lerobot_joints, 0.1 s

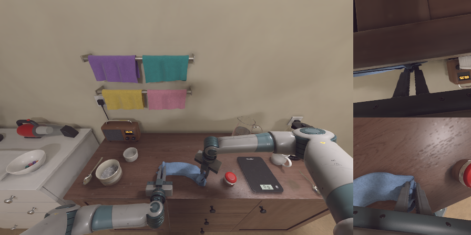R joints 78 37 -106 113 71 -73 118, 511 -160 124, 1 1 -100, -61 -79 -1, 15. L joints 31 29 -87 117 139 86 90, 554 85 126, 95 -1 -30, 0 100 0, 12. Torso joints 751. Base. Head 0 35. Camera 142 0 802, 82 0 -57, 0 -100 0
{"right_j1.pos": 78.0, "right_j2.pos": 36.8, "right_j3.pos": -105.6, "right_j4.pos": 112.9, "right_j5.pos": 71.2, "right_j6.pos": -72.8, "right_j7.pos": 117.8, "right_grip.pos": 12, "left_j1.pos": 30.5, "left_j2.pos": 29.3, "left_j3.pos": -87.3, "left_j4.pos": 116.7, "left_j5.pos": 139.4, "left_j6.pos": 86.1, "left_j7.pos": 90.0, "left_grip.pos": 10, "t1.pos": 751.3, "forward.pos": 0.0, "left.pos": 0.0, "turn_left.pos": 0.0, "pan.pos": 0.0, "tilt.pos": 34.9}

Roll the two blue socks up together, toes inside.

{"right_j1.pos": 77.9, "right_j2.pos": 36.6, "right_j3.pos": -105.7, "right_j4.pos": 112.6, "right_j5.pos": 71.2, "right_j6.pos": -72.9, "right_j7.pos": 117.7, "right_grip.pos": 10, "left_j1.pos": 30.3, "left_j2.pos": 29.2, "left_j3.pos": -87.2, "left_j4.pos": 116.3, "left_j5.pos": 139.2, "left_j6.pos": 86.4, "left_j7.pos": 90.3, "left_grip.pos": 7, "t1.pos": 750.9, "forward.pos": -0.1, "left.pos": 0.1, "turn_left.pos": 0.0, "pan.pos": -0.1, "tilt.pos": 34.9}
